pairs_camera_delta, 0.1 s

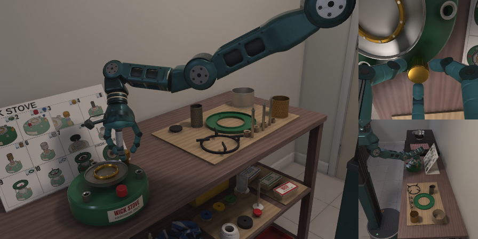R -173 100 935, 6 92 39, -8 -38 92, 40, tips 0 -28 152, 24 14 152, -25 14 153. Base. Camera 557, -6 -92 -39

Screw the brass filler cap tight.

position x=+0 y=+0 z=+0 rotation rx=+0.0 ry=+0.3 rz=+0.1 grip=-6 thumb thumb_x=+0 thumb_y=+4 thumb_z=+0 index index_x=-3 index_y=-2 index_z=+0 middle middle_x=+4 middle_y=-3 middle_z=+0 | base forward=+0 left=+0 turn_left=+0.0
